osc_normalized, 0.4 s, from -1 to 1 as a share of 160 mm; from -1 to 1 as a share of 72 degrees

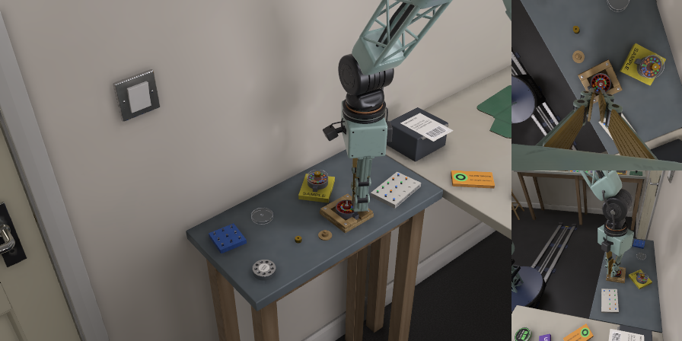R 868 -165 51, 0 0 -100, 82 -57 0, 12. Camera 70 636 990, 67 -43 -60, -58 -81 -7

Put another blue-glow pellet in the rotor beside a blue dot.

[-0.004, -0.014, 0.026, 0.000, 0.000, 0.007, 0.79]
